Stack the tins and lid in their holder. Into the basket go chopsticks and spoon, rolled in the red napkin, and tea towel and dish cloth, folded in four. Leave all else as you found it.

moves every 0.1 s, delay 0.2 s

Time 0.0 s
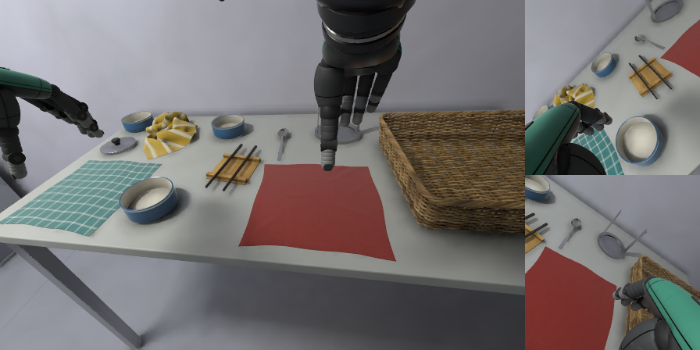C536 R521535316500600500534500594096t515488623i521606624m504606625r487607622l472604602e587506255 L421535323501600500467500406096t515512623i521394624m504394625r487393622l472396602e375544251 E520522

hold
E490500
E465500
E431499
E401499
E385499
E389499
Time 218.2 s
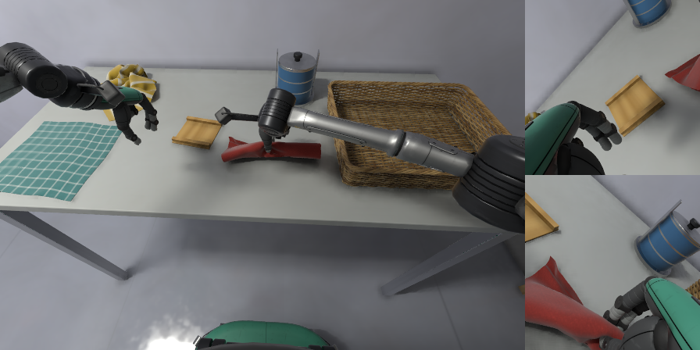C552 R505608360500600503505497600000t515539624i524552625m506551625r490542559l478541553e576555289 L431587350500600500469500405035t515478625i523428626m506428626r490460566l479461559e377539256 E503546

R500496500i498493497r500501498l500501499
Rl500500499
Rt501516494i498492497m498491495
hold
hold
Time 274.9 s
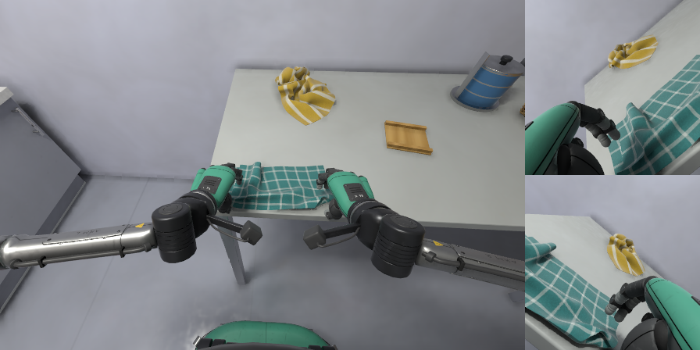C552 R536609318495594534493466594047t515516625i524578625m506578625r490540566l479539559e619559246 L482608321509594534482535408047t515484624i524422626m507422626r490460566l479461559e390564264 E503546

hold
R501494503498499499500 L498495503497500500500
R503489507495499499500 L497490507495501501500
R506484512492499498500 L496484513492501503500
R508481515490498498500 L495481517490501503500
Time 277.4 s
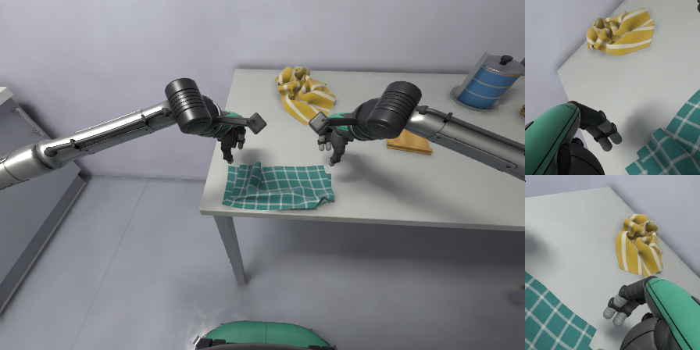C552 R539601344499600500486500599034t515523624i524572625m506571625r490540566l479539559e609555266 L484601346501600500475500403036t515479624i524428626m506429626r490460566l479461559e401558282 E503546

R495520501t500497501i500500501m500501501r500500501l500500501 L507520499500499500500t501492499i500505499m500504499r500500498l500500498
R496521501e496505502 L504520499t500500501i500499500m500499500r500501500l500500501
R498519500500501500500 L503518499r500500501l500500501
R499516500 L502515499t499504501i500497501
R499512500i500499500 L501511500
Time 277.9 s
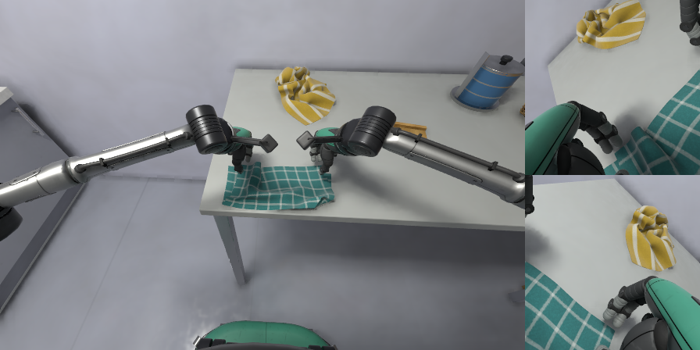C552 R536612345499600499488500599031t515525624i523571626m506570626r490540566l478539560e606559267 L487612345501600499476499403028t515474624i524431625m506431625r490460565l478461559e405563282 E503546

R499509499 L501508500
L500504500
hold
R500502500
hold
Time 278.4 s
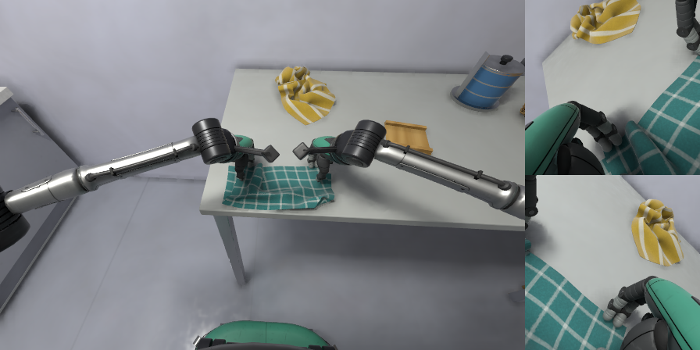C551 R536616345499600500489500599031t515524624i523570626m506570626r490540566l478539560e606561267 L488616345501600500476500403032t515477625i524430626m506429625r490460566l478461560e405564282 E503546

hold
Rm500500499 L497502501500499500500t501501499
Rt500499500 L495502502i500499499
L492501503
Rm500500501 L490501504500499500500
Rm500500501 L489501505i500499500e494495499
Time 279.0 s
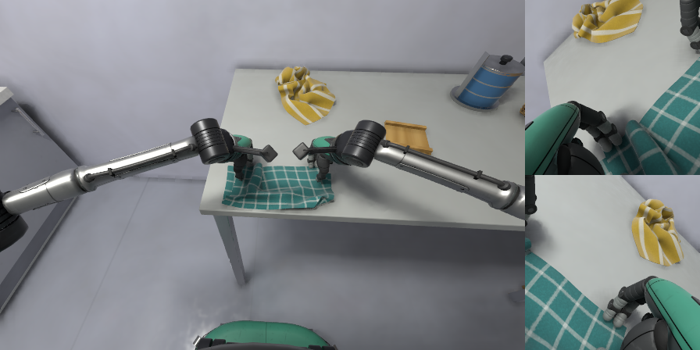C552 R536616345499600500489500599031t515524624i523570626m506570625r490540566l478539560e606561267 L487616346502600500477500403033t516477624i524429625m507430625r490460566l478461560e404564281 E503546

L489501506500499500500t500494499i500502500m500503499r500500499l501500499
Ri501501500 L488501506t500488498i500505499m500506498r500500497l501500497
L488501506500499500500t500484497i499507499m499507498
L490501505500499500500t500490498r500500497l501500497
L492500504500499500500t499497500m500502500r500500497l501500497
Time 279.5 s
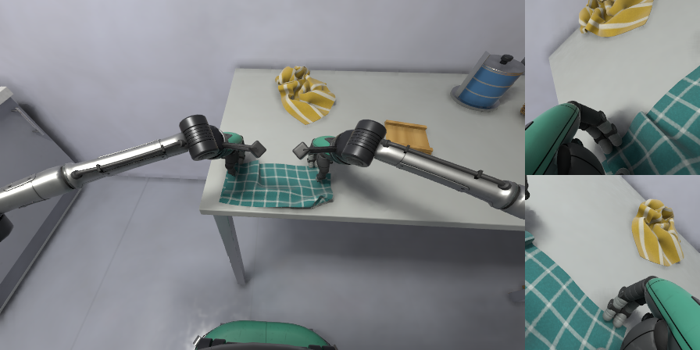C552 R536616345499600500489500599031t515524624i524570626m506570625r490540566l478539560e606560267 L481616349502600500479500402018t517467622i523433624m506435623r490460564l479461557e401562280 E503546

Rm500501500 L494500503t499503502i500500501m500500501
L496500503t499505502i501499501r500500497l500500498
Ri500500499 Lt499505501m500500501l500499499
L498501501t499504501i501500501r499499499
L499501500t499504501l500499501
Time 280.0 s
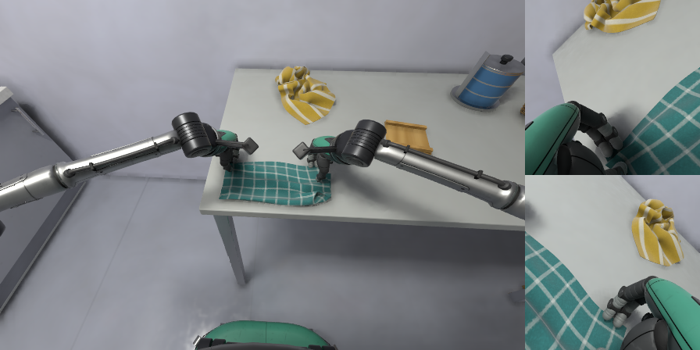C552 R536616345499600500489500599032t515524624i524570625m506570625r490540566l478539560e606561267 L478616350502600500480501402015t517466623i523435624m506437624r491460560l479461554e400561279 E503546

Ri499500500 Lr500499502l500500502
Lm500500501
Ri500500501 Lr500500503l500501502
Rt500503500i500498500m500497500 Lt499500500i500501499m500501500l500501502
R500501499t500504500i500497500m500496500 Lt499494499i499504499m500504499r500500501l500500501
R501501498t500504500i500496500m500496500 L500502499t500488497i499506498m500506498r500499498l500499498
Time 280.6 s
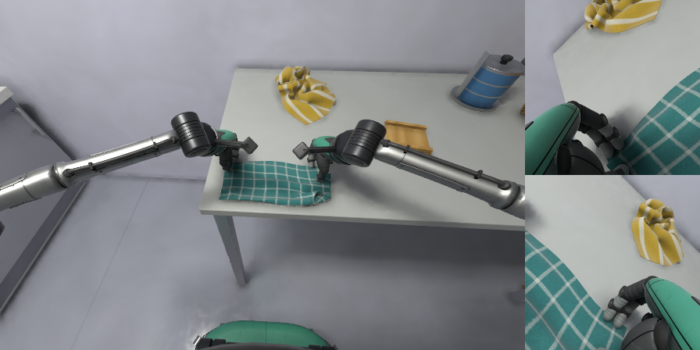C552 R536616345499600500489500599031t515524624i524570625m506570625r490540566l478539560e606561267 L478616350502600500480501402016t517468623i524436625m506437625r490459563l479461557e400561279 E503546

R501501498t500504500m500496500 L500501498t500487496i499506498m500506497r500500497l501499498
R501501498t499504500i500496500m500496500 Lt500490497i499505499m500505498r500500497l501499498
Rt499504500i500496500m500496500 L500500499r500500497l500499498
R501501498t499504500i500496500m500496500 L500500499i500503500m500502500l500500498
R501501498t500504500i500496500m500496500 Lt500495499i500504499m500503500r500499497l500500498
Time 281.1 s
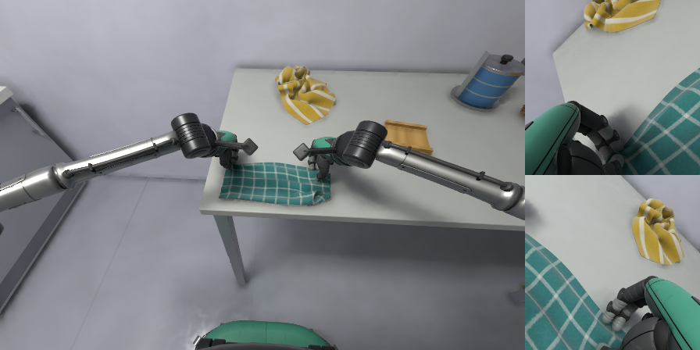C552 R536616344499600499489500599019t515530624i524564625m506563625r490540566l478539560e606560266 L478616350502600500480501402000t516457620i523442624m506444622r490459560l479459554e400561279 E503546

R501501498t500504500i500496500m500495500 L500501499i500505499l500499498
R501501498t500504500i500495500m500495500 L500501498t500494498m500504499
R501501498t499504500i500495500m500495500 Lt500493498i499505499r499499499l500499499
R501501498t499505500i500495500m500495500 L500501498i499505499m500505499r499499499
R501502498t499505500i500494500m500494500 Li499506498
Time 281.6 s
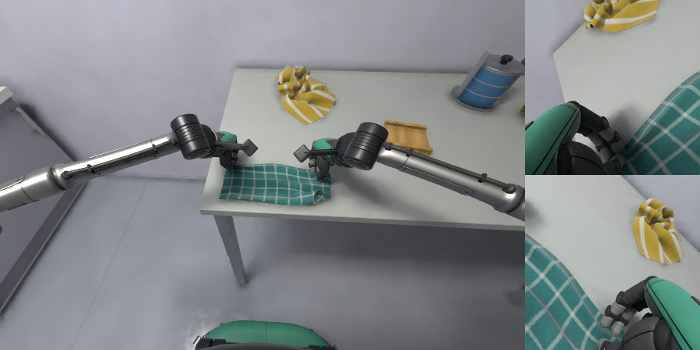C552 R536616343499600500489500599008t516535625i524558626m506557626r490540566l478539560e607560266 L478616349502600500480501402000t516457621i523443624m506445623r490458557l478458551e400561278 E503546

R501502498t499506500i500494500m500494500 Lt500492497m499505498
R501502498t499507499i500494499m500494499 L499502499t500491497i499507498m499505498
Rt499508499i500494499m500493499
Rt500508498i499497499m499496498 Lm500505498
Rt500515495i498493498m499493496r500500498l501501498 Lm500506498
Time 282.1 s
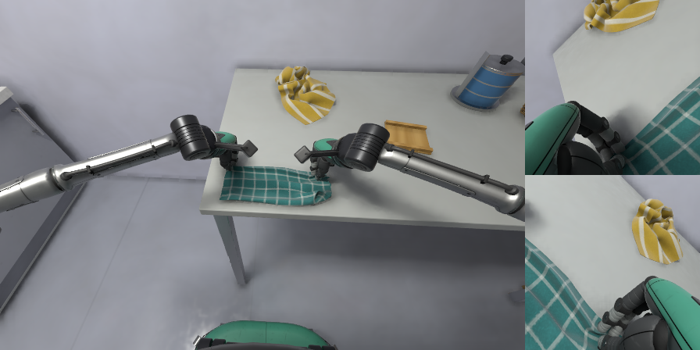C552 R537616342498600500489500599000t516538626i525552626m507552627r490540566l478539560e607560266 L478616349502600501479501402000t517457622i523444625m506446624r490457556l478458551e399561278 E503546

Rt501522492i497490496m498489494r500500497 Lt500490496
R500502499t501522491i497489496l501500497 L500501499
R500499498r500500497l500500497 L500498499i499507498
R501494498r500500497 L499493498
R501487498500500500500r500500497l500500498 L499486497i499508497
R500481497t502521492r500500497l501501498 L500481495t500489496
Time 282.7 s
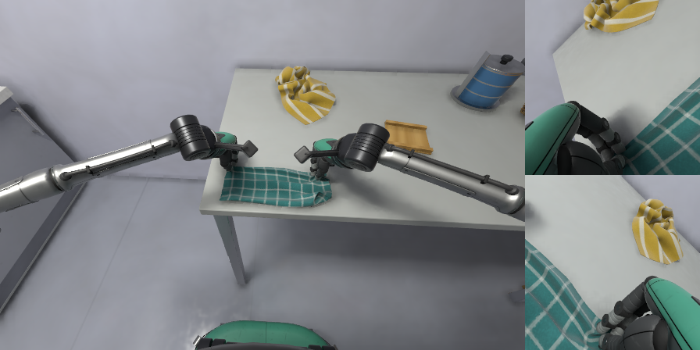C552 R536615342498600500489500599000t515539625i525550626m505551626r490540562l479540556e608560265 L478615348502600500480500402000t517457622i523444625m506447624r490457556l478458551e399561278 E503546

R500478497l501501498 L500479495
R501479497r500501497l500501498 L500479495
R500484498l500500498 L500483497m499506497
R500490499l500500498 L500490497499499500500
R499495499r500501499l500501499 L500495499m500506497
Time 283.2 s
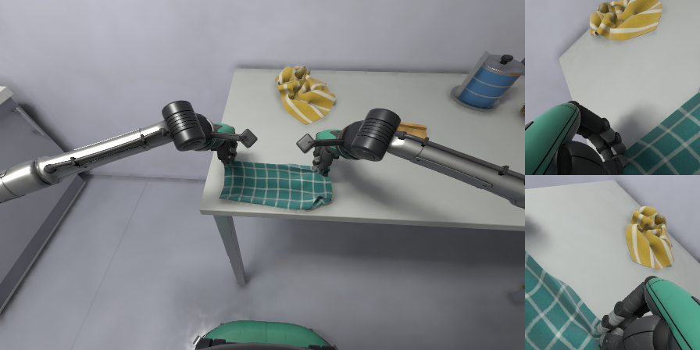C552 R536606340498600500489500599000t515540625i525550626m505550626r490541558l479541553e609557265 L478605346502600500479501402000t517457623i524444625m506447624r490457556l478458551e397558278 E503546

R500498500l500501499 L500498500500500500500
Rr499501499
Rr499501499
hold
Rr500501499
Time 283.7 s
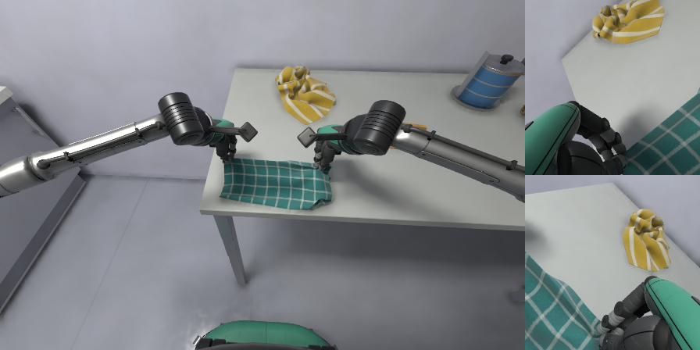C552 R536604340498600500489500599000t515540625i525550626m505550626r490542556l478542551e609557266 L478604345502600500480500402000t517457623i524444625m506448624r490457556l478458551e397557278 E503546

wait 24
R500493499 L500493498
R500485498 L499486497e497492501
R500477498 L499478496e496489502
R500472497500501500500e503488503 L499473496
R500469497e502487504 L499470496
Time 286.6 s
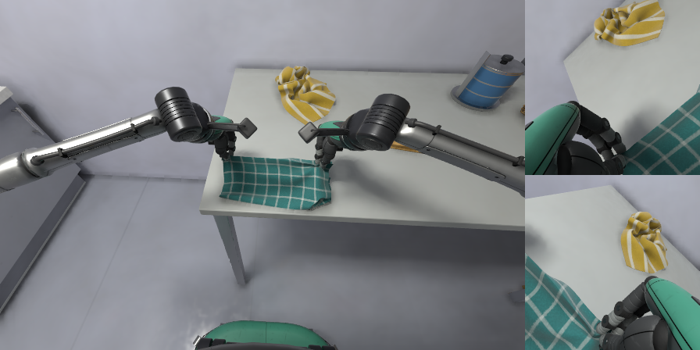C552 R536598340498600500489500599000t515540625i525550626m505550626r490543556l478542551e610555266 L478598344502600500480500402000t517457623i524444625m506448624r490457556l478458551e396555279 E503546

R501467499e501487505 L499469497
R501467501500501500500 L500469499500500500500
R501468503501501500500 L500468503501500500500
R500468506502500500500 L500468505502500500500
R500468507502500500500 L500468507502500500500
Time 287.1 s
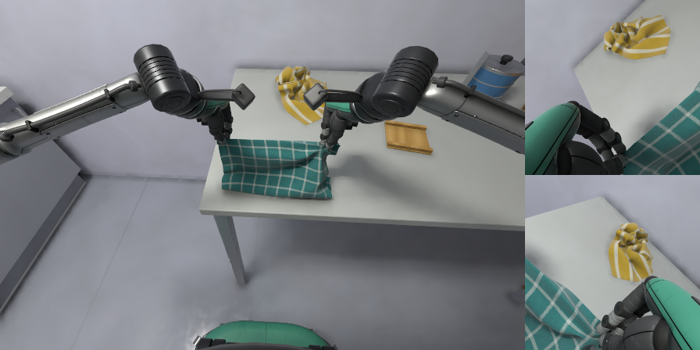C552 R536581340498600501491499600000t515540625i525550626m505550626r490543556l478542551e610549269 L477582343502600501480501402000t517457623i524444625m506448624r490457556l478458551e396550281 E503546

R501468509502501500500 L500469509502500499500
R501469510502501500500 L501469511502500499500
R501469512503500500500 L501468512502500500500
R501469512503500500500 L500469512502500500500
R501472511 L501473511503500499500e505488507
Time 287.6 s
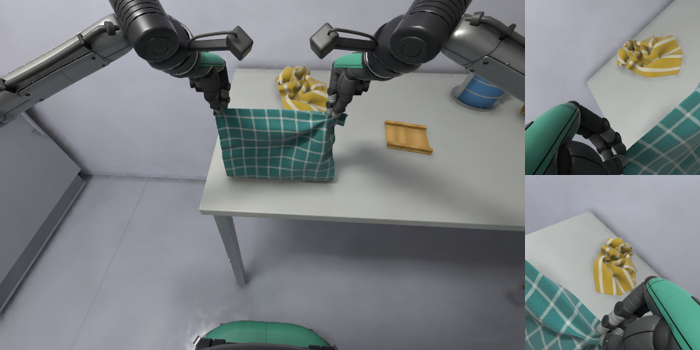C552 R537565345498600505492495599000t515540625i525550626m505550626r490543556l478542551e608544273 L478565348503600505480505402000t517457623i524444625m506448624r490457556l478458551e399545285 E503546

R500477510502500500500e496489507 L500477510
R500483508 L500482508
R501488506 L500487506501500500500
R501494503 L500494503
hold
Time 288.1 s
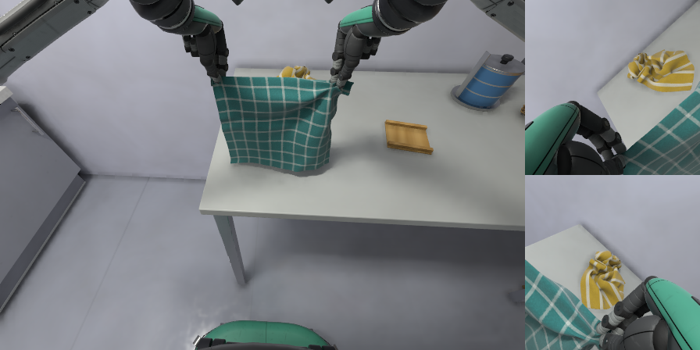C552 R537553350498600508492492599000t515540625i525550626m505550626r490543556l478542551e605539276 L478554353503600508480508402000t517457623i524444625m506448624r490457556l478458551e401540288 E503546

R500499499501501500500
hold
hold
R500500500
hold
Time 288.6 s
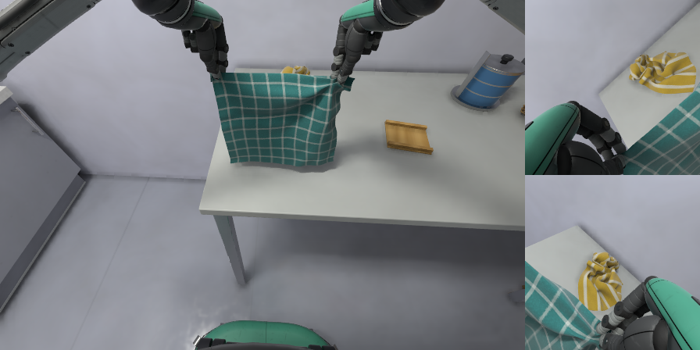C552 R537553350498600509493491599000t515540625i525550626m505550626r490543556l478542551e605539277 L478553354503600508480509402000t517457623i524444625m506448624r490457556l478458551e401540288 E503546

hold
hold
hold
hold
hold
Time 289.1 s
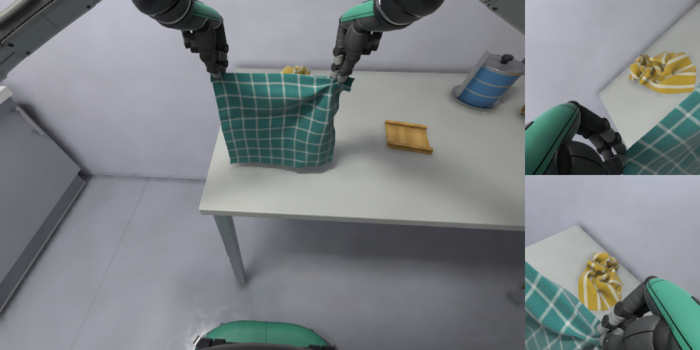C552 R537553350498600509493491599000t515540625i525550626m505550626r490543556l478542551e605539277 L478554354503600508480509402000t517457623i524444625m506448624r490457556l478458551e401540288 E503546

hold
hold
hold
hold
hold
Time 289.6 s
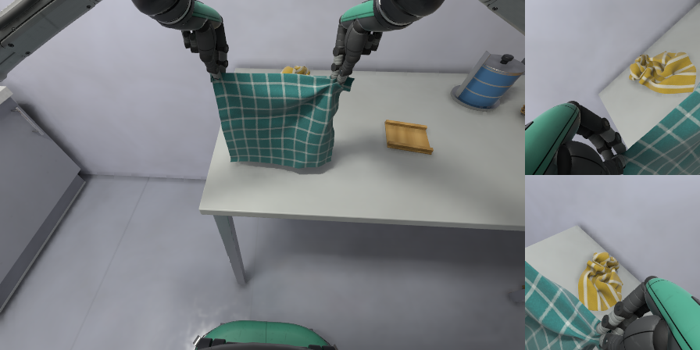C552 R537553350498600509492491599000t515540625i525550626m505550626r490543556l478542551e605539277 L478554354503600508480509402000t517457623i524444625m506448624r490457556l478458551e401540288 E503546

hold
hold
hold
hold
hold
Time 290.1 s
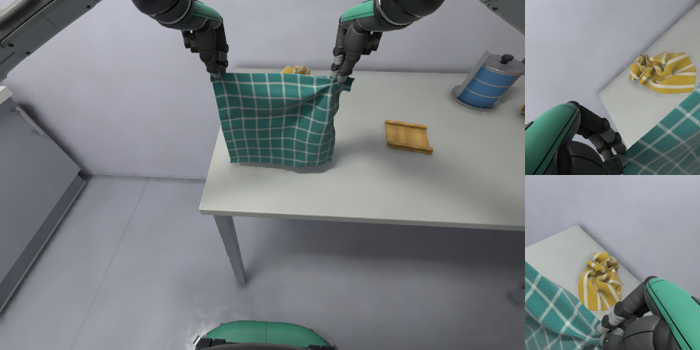C552 R537553350498600509492491599000t515540625i525550626m505550626r490543556l478542551e605539277 L478554354503600508480509402000t517457623i524444625m506448624r490457556l478458551e401540288 E503546

hold
hold
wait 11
R501500501 L499500502
R502501507 L499500508
R503502515 L499500515
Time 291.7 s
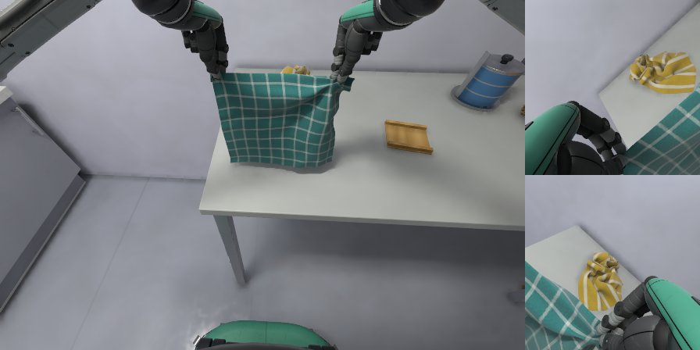C552 R537553350498600509492491599000t515540625i525550626m505550626r490543556l478542551e605539277 L478554354503600508480509402000t517457623i524444625m506448624r490457556l478458551e401540288 E503546

R504503521 L499501521
R504505522 L499502522
R504510517500500500500 L498506517
R504514509 L498510509
R503518498 L498516498
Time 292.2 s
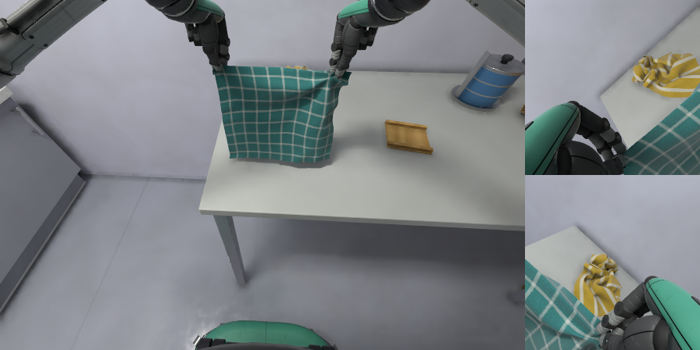C552 R538556359498600508492492599000t515540625i525550626m505550626r490543556l478542551e602540279 L478555363503600508480508402000t518457623i524444625m506448624r490457556l478458551e405540290 E503546

R502521488 L498520489
R501521482500500500500 L497521483
R501518480499500500500 L497519480499500500500
R501517478 L497517478
R501517477498500499500e511502488 L497516477498500501500e488503489
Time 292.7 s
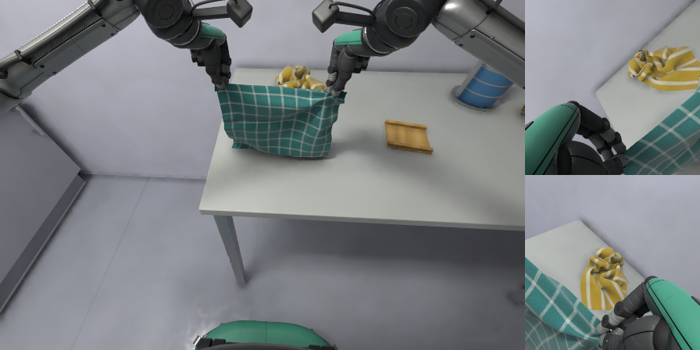C552 R538566354497600508492492599000t515540625i525550626m505550626r490543556l478542551e605544275 L478564358504600508480508402000t518457623i524444625m506448624r490457556l478458551e401544287 E503546

R501516476 L497516477e488502489
R501516476498500500500 L497517477498499501500
R500517477498500500500 L497517477
R501517478498500499500 L497517478498500500500
R501517478498500499500 L496517478498500500500
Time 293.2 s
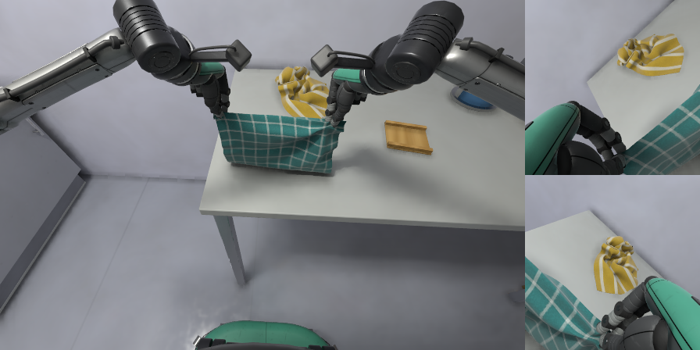C552 R537575342497600505492494599000t515540625i525550626m505550626r490543556l478542551e610547269 L477574346503600505480506402000t518457623i524444625m506448624r490457556l478458551e396547282 E503546

R501518478 L497517478498500501500
R501517478498501500500 L497517478498500501500
R501517478 L497518478
R501518478498500499500 L497518478498500500500
R500517479498500499500 L497517479
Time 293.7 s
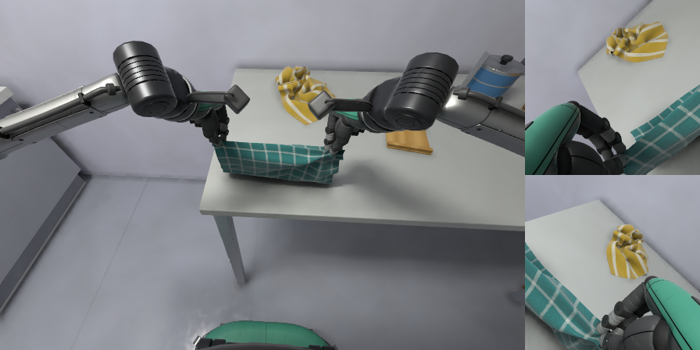C552 R536584330497600503492497600000t515540625i525550626m505550626r490543556l478542551e614549263 L476583334502600503480503402000t518457623i524444625m506448624r490457556l478458551e391550276 E503546

R501515481498500499500 L497515482498499501500
R501513484 L497514484
R501510488499500500500 L497510488
R501508491 L498507491
R502504495 L498504495
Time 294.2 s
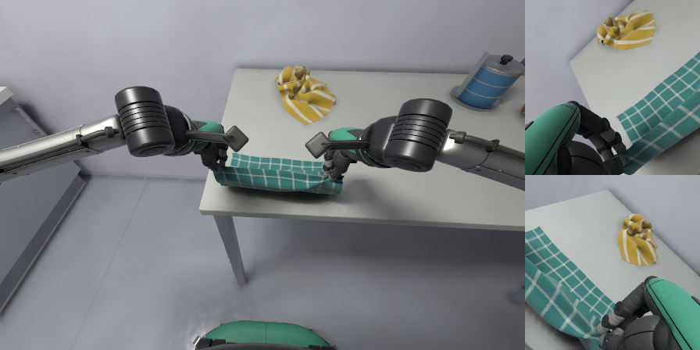C552 R536591321498600501492499600000t515540625i525550626m505550626r490543556l478542551e616551259 L476590325502600500480501402000t518457623i524444625m506448624r490457556l478458551e389552272 E503546

R502501498
L498500500499500500500
hold
hold
hold
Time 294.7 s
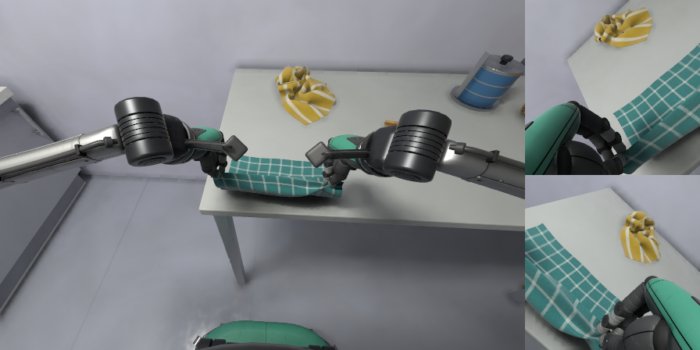C552 R536593320498600500492500600000t515540625i525550626m505550626r490543556l478542551e616552258 L476591324502600500480500402000t518457623i524444625m506448624r490457556l478458551e388552271 E503546

R503502502501500499500 L499503503502500500500
R503505505503501500500 L501506507504500500500
R504508508506501500500 L502508512505501500500e501501501
R505510511507501500500 L503510515506501499500
R505511514508501500500 L503510517508501498500
R505511516508502500500 L502511519508501498500
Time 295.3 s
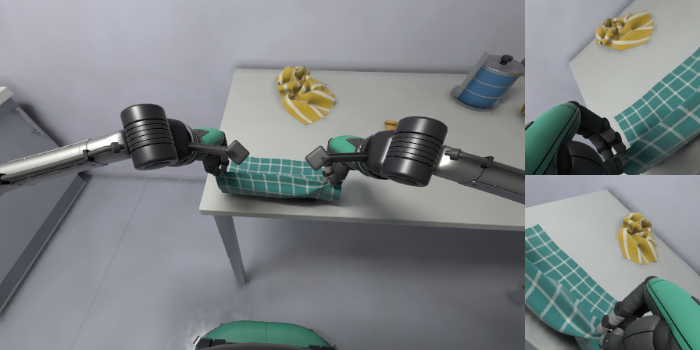C552 R537595323498600506493494600000t515540625i525550626m505550626r490543556l478542551e616553257 L477594328503600505479506402000t518457623i524444625m506448624r490457556l478458551e389553272 E503546

R505510518508502500500e501503498 L502511521508501499500
R505510519507501500500e500502499 L502511522507501499500
R505511519507501501500e499504499 L502511521507501498500
R505511518508501501500 L502512521508501498500
R505513517508501500500 L501515519508500498500
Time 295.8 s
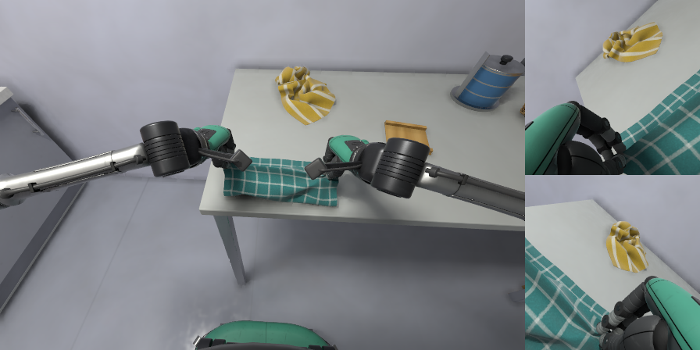C552 R539601332497598519495481598000t515540625i525550626m505550626r490543556l478542551e616555256 L479600339506598518477519405000t518457623i524444625m506448624r490457556l478458551e391557272 E503546

R504514516507501500500 L501516517507500499500
R504514513506501500500 L501515514506501499500
R503512511505501500500 L500514512505501499500
R503510508504501500500 L500511509504500499500
R503507506503501500500 L500508506503500499500
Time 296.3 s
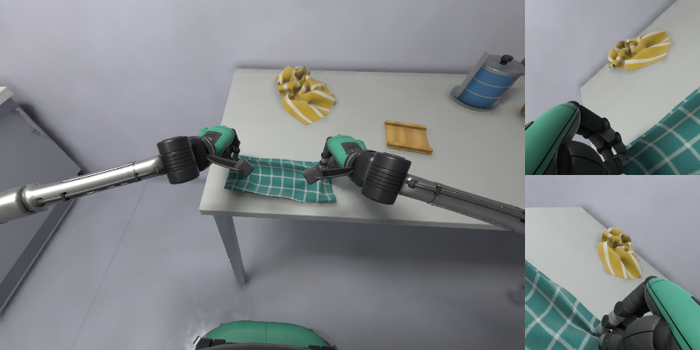C552 R540607341497595531496469595000t515540625i525550626m505550626r490543556l478542551e614560256 L480607348509595530476531408000t518457623i524444625m506448624r490457556l478458551e394562272 E503546

R502504503 L499504503
hold
hold
hold
R502503501498500499500 L499503501497500501500
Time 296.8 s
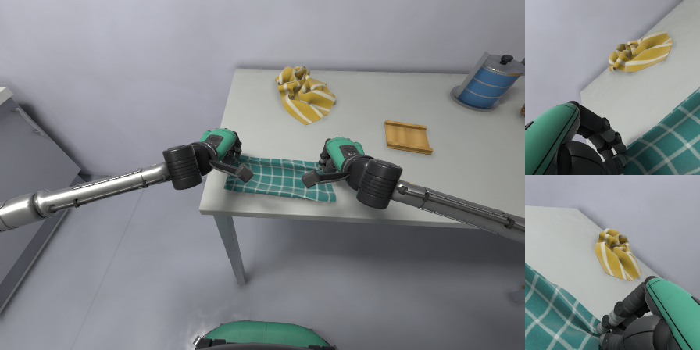C552 R540610343497594534497466594000t515540625i525550626m505550626r490543556l478542551e613561256 L481610350510594533476534409000t518457623i524444625m506448624r490457556l478458551e394563271 E503546

R502506502494500499500 L499506502494500502500
R501509503489500500500 L499509504490499503500
R501511503486500499500 L499511505487499503500
R502510504486500499500 L499510505485500504500e510492515
R502508503486500499500 L499507504486500504500e510491515
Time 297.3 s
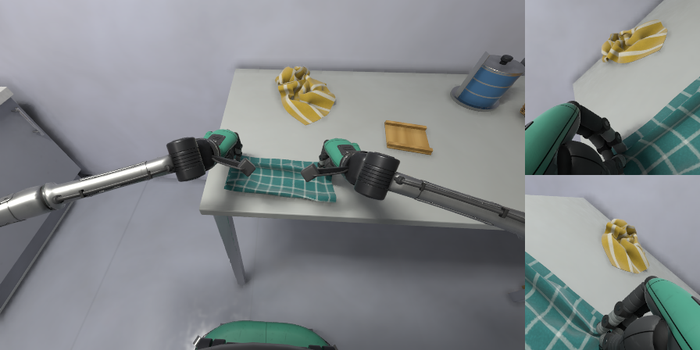C552 R540614344497598520497480598000t515540625i525550626m505550626r490543556l478542551e611561260 L481614351507598520476521405000t518457623i524444625m506448624r490457556l478458551e397563275 E503546

R501504502489500499500 L499505502489500503500
R501502501492500499500 L499503501493500502500
hold
R502502500
L499501500499499500500
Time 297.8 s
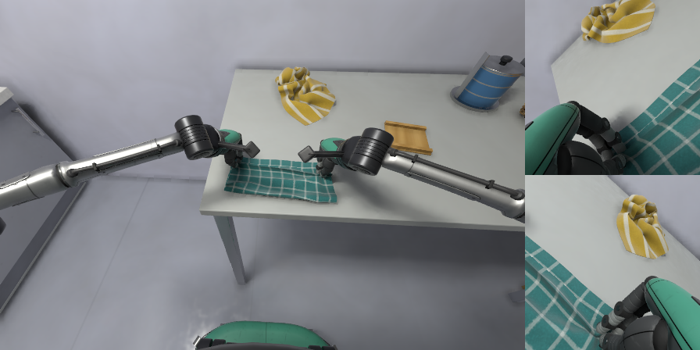C551 R540616344498600504497496600000t515540625i525550626m505550626r490543556l478542551e608560264 L481616352503600504474504403000t518457623i524444625m506448624r490457556l478458551e401560280 E503546

hold
hold
R502502501i496492497 L499501501
R502502502t501511496i498501500m501498497r500499502l500499501 L499501503t498497498i499502499m500499499r500501502l501501501
R502502503t500494499i500513501m502513499r500499504l501498505 L499501504t498512501i499491500m500487501r501503504l501501503
R502501504499500500500t500481499i500520500m501517499r500498508 L499501504t497522502i500484500m500483501r500502508l501503506
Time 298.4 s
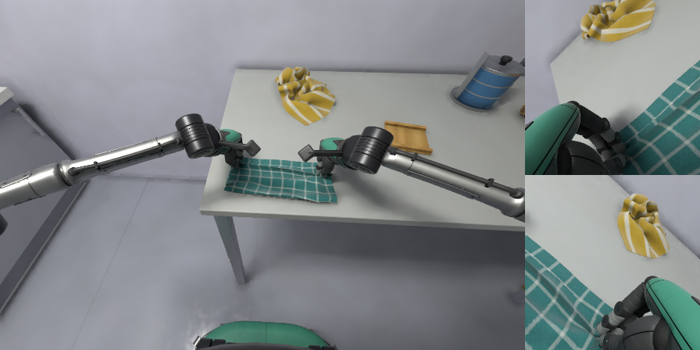C551 R540616345498600504497496600000t515540625i524550626m505550626r490543556l478542551e608560265 L481616352503600503475504403000t518457623i524444625m506448624r490457556l478458551e402560281 E503546

R501501504t499478500i500520499m501521500r500499505l500499504 L500500504499500500500t497523502i500483500m500481501r500501507l501502506
R500500503t500480500i499518498 L501501503t498520501i500486500m500488501
R500500503t500486499i499512497m500507500r500500502l500500502 L501501502t499515500i500495500r500500502l500500502
R500500503t500490499i499504499m500502500 L501501502t499511500i500500501m500499500r500500501l500500502
R499500503i500498501r500500502 L501502503r500500501l500500501
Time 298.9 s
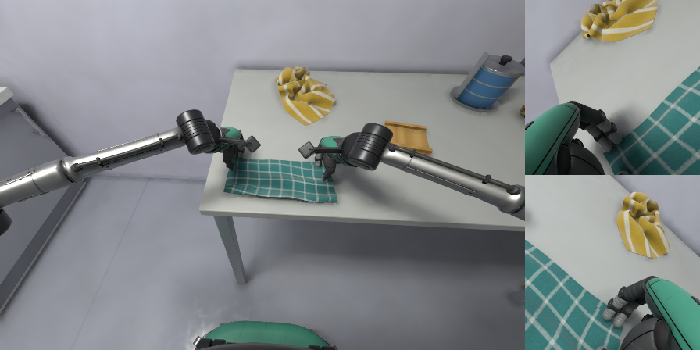C551 R541616346498600503497497600039t515520624i524574625m506573625r490541563l478539556e607560265 L481616354503600502475503403038t515479624i524425625m507427625r490460565l479461558e402560281 E503546

R499500503499500500500t499498500r500500502l500500502 L501501503i500502500
R500500503t499501501i501497501 L501501503500500501500t500501501
R500500503t499503501 L501501503t500499501
R500499503t500506501i500498500m500498500l501500500 L501502503500500500500t500496501
R500500503t501513499i499495499m500495499r500500497l501500498 L501502503t500494500
